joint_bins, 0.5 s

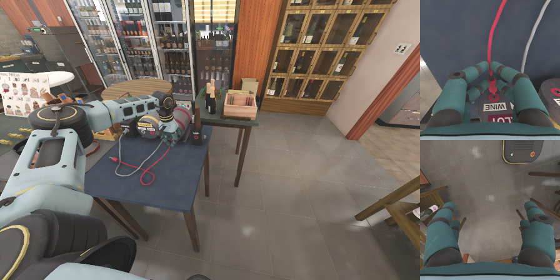R joints 2 129 16 98 -49 99 106, 384 -381 333, 0 0 -100, 0 100 0, 112, tips 19 -66 131, 19 66 131, -19 66 131, -19 -66 131. L joints 106 64 -116 75 -81 79 110, 521 453 69, 2 1 -100, -19 98 1, 0, tips 18 7 132, 19 -9 132, -19 -7 130, -19 17 130. Torso joints 671. Base. Head 27 40. Camera 129 39 531, 68 35 -64, 45 -89 0

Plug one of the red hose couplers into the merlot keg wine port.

127 128 128 127 128 128 128 255 128 128 128 128 128 128 128 128 128 128 128 128 120 112 131 100 135 128 116 0 128 128 128 128 128 128 128 128 128 128 128 128 128 128 128 128 128 128
